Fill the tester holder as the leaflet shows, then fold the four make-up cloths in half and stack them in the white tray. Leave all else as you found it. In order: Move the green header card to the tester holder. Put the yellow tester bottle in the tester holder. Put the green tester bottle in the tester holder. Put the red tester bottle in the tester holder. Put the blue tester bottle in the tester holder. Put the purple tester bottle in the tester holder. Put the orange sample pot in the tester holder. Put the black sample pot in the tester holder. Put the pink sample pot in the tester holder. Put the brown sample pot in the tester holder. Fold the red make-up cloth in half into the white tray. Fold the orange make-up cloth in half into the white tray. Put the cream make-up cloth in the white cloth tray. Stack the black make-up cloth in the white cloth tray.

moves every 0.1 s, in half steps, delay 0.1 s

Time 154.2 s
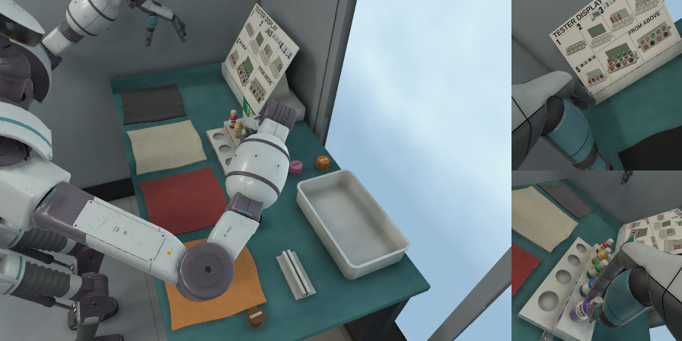C544 R510705488507599508464494593008t521542654i530570656m506571654e480681359 L417680620500600500407500463119t521513652i530370654m506370654e300688592

R500510500
R500510500
R500508500
R500508500
R498510501
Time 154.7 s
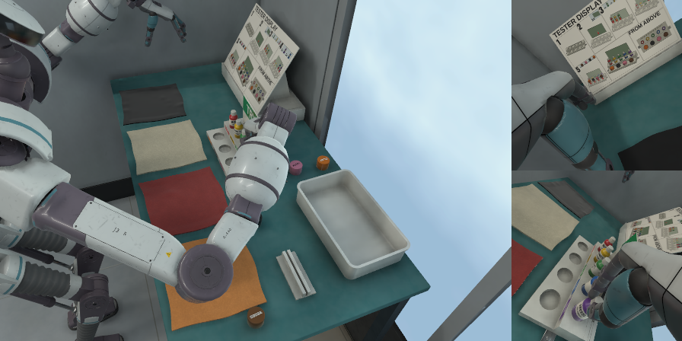C544 R510707488507599508464494593008t521542654i530570656m506571654e479683359 L417680620500600500407500463119t521513652i530370654m506370654e300688592

R498510501
R500510500e499498496
R502500499
hold
R500500500
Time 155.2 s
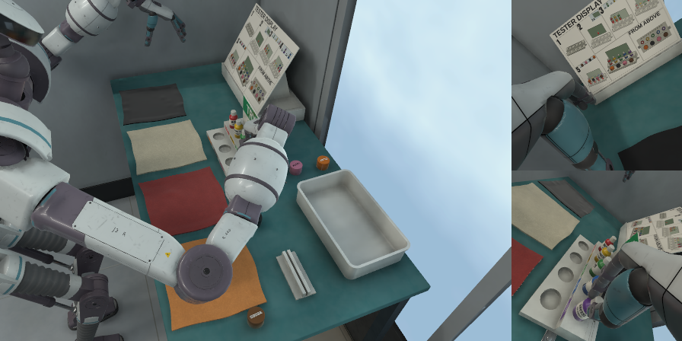C544 R510708488507599509464494593008t521542654i530570656m506571654e479682359 L417680620500600500407500463119t521513652i530370654m506370654e300688592

hold
hold
hold
Rt503509498i499494498m500498500
Rt501500500i500499500m500499500
Rt500499500i500501500m500501500
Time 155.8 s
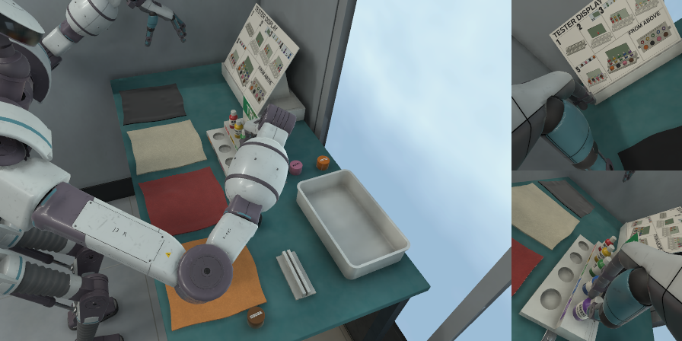C544 R510708488507599509464494593009t521541654i530571656m506571655e479682359 L417680620500600500407500463119t521513652i530370654m506370654e300688592

hold
Rt500499500i500501500m500502500
hold
Rt500495499i500505499m500506499
Rt500493499i499511498m500510499
Rt500493500i499512499m500510500
Rt500497500i500507500m500505501
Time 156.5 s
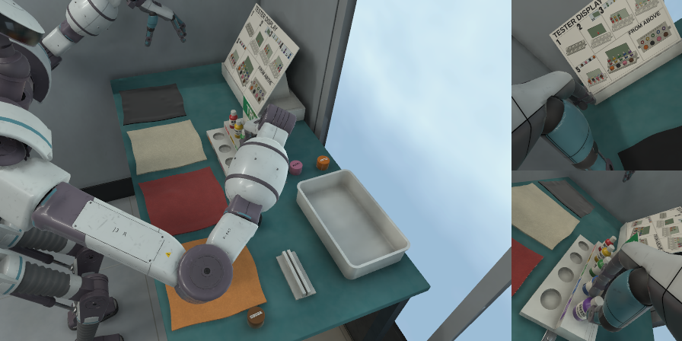C544 R510708488507599509464494593027t521534653i530581654m505581654e479682359 L417680620500600500407500463119t521513652i530370654m506370654e300688592

hold
Ri500499500
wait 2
R500488500t500499500i500501500m500502500
R500472500t500495500i500505500m500505500
R498452501t500492500i500508500m500508500
